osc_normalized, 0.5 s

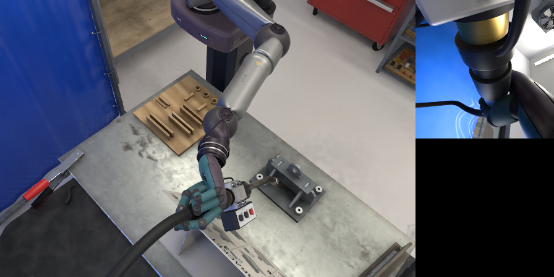R 697 549 440, 100 -9 2, 9 99 7, 0, tips 13 46 119, 17 53 124, 5 51 122, -10 43 56, -22 42 51. Base. Camera 848 745 1072, -42 -37 -83, -70 72 3

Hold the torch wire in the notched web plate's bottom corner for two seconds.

[-0.074, -0.014, -0.075, 0.000, 0.000, 0.000, 1.00, 0.000, 0.000, 0.000, 0.000, 0.000, 0.000, 0.000, 0.000, 0.000, 0.000, 0.000, 0.000, 0.000, 0.000, 0.000, 0.000, 0.000, 0.000]
